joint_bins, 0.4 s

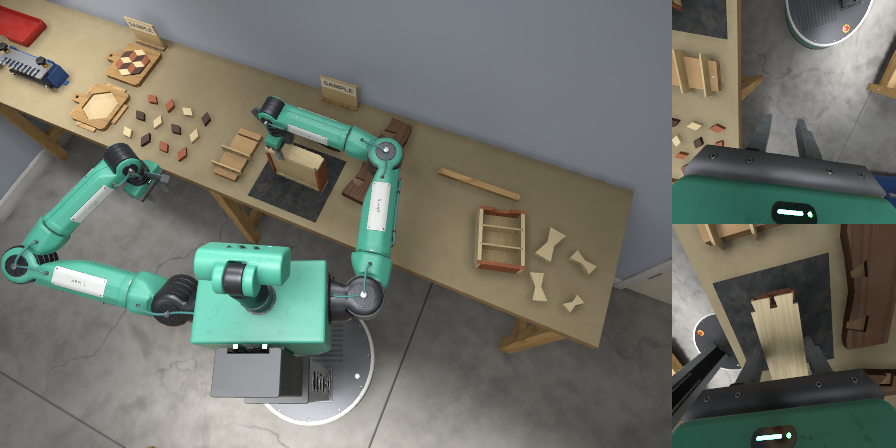R joints 96 13 -89 79 -85 94 4, 629 14 992, 0 0 -100, 89 -45 0, 56. L joints 134 76 -109 124 -68 104 -67, 410 376 1102, 1 0 -100, -90 44 -1, 36. Torso joints 579. Base. Camera -155 -253 2204, 38 7 -92, 0 -100 -7

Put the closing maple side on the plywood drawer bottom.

126 128 127 128 127 126 128 106 128 128 128 128 128 128 128 82 128 128 128 128
